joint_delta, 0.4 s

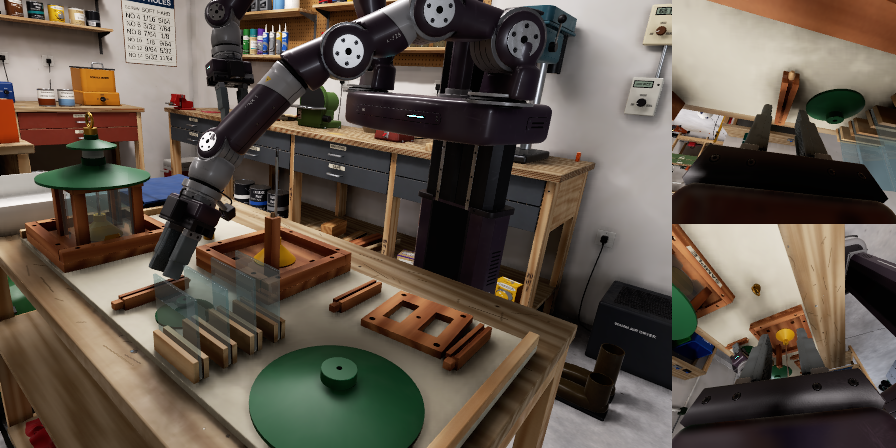R joints 24 12 37 97 24 45 -132, 390 -266 1089, 0 31 -95, -100 0 0, 36. L joints -27 78 27 33 -50 27 84, 628 -12 861, 50 13 -85, -25 97 0, 34. Torso joints 846. Base. Camera 810 690 1175, -58 -75 -31, -80 59 7

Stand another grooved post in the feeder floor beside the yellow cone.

L509594417460542514446500 B500500500
